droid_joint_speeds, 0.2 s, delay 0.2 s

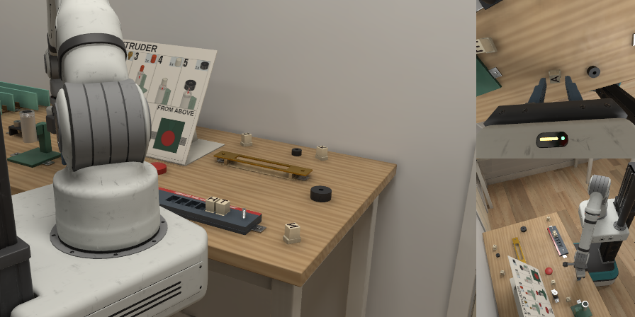R joints -66 39 111 1 31 66, 258 459 51, -1 0 -100, 0 -100 0, 38. Torso joints 515. Base. Camera -341 -649 513, 67 66 -35, 70 -71 2

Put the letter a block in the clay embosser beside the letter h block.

[0.00, 0.07, -0.01, 0.01, -0.05, 0.00, 0.73, 0.000, 0.000, 0.000, 0.00]
